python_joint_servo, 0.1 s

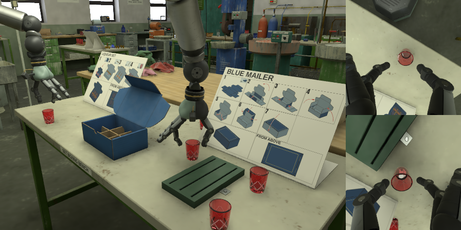R joints 93 34 -127 78 -55 12 2, 583 -279 840, -2 3 -100, -69 72 4, 61, tips 0 -41 145, 23 103 129, 0 38 147, -23 99 132. L joints 99 81 -122 120 -66 -5 61, 374 391 889, 1 -10 -100, -41 91 -9, 60, tips 0 40 145, 23 -103 129, 0 -38 146, -23 -103 129. Torso joints 788. Base. Camera -22 -822 1220, 65 68 -33, 72 -69 -1
right.servo_j([1.626, 0.589, -2.214, 1.362, -0.968, 0.201, 0.042])
right.gripper.move(0.061)
right.move_thumb(0.000, -0.041, 0.145)
right.move_index(0.023, 0.103, 0.129)
right.move_middle(0.000, 0.038, 0.147)
right.move_ring(-0.023, 0.099, 0.132)
left.servo_j([1.733, 1.406, -2.121, 2.093, -1.150, -0.096, 1.059])
left.gripper.move(0.060)
left.move_thumb(0.000, 0.040, 0.145)
left.move_index(0.023, -0.103, 0.129)
left.move_middle(0.000, -0.038, 0.146)
left.move_ring(-0.023, -0.103, 0.129)
torso.move(0.788)
base.move(0.000, 0.000, 0.000)

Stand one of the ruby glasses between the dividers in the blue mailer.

right.servo_j([1.627, 0.589, -2.214, 1.361, -0.969, 0.202, 0.041])
right.gripper.move(0.057)
right.move_thumb(0.000, -0.037, 0.145)
right.move_index(0.023, 0.102, 0.129)
right.move_middle(0.000, 0.035, 0.147)
right.move_ring(-0.023, 0.104, 0.128)
left.move_middle(0.000, -0.038, 0.147)
left.move_ring(-0.023, -0.102, 0.129)
